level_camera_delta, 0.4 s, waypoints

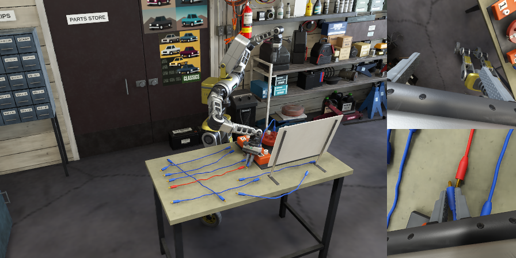R 315 1125 1702, -25 91 -33, -80 0 60, 14. L 618 631 2414, 0 100 0, -42 0 -91, 110. Base. Camera 1151, -2 45 89, 100 4 0

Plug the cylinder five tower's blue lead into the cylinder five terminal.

R534390519516502484486 L500500500 B500500500
